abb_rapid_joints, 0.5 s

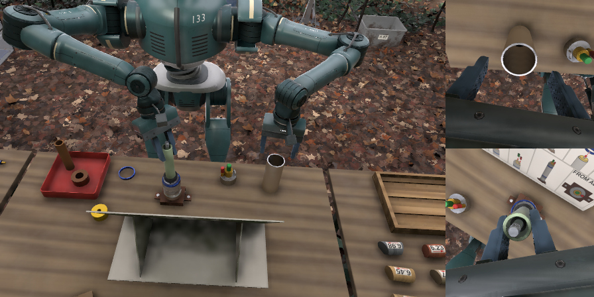R joints 112 24 -111 108 -88 56 43, 454 -7 965, 26 25 -93, 67 -75 -1, 27. L joints 91 68 -91 115 -89 90 -145, 402 306 933, -2 0 -100, -20 -98 0, 78. Torso joints 366. Base. Camera 1058 124 1633, -69 2 -73, -1 100 4
T_ROB_R: MoveAbsJ [111.9,23.6,-111.5,108.3,-88.5,56.1,43.1], vmax, fine, tool0;
T_ROB_R: g_MoveTo 26.8;
T_ROB_L: MoveAbsJ [90.8,68.2,-91.0,114.7,-89.4,90.4,-145.2], vmax, fine, tool0;
T_ROB_L: g_MoveTo 78.4;
Set_torso [366.4];
Set_base [0.0,0.0,0.0];

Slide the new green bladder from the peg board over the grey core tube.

T_ROB_R: MoveAbsJ [111.1,23.4,-112.1,108.4,-89.7,55.5,43.8], vmax, fine, tool0;
T_ROB_R: g_MoveTo 42.8;
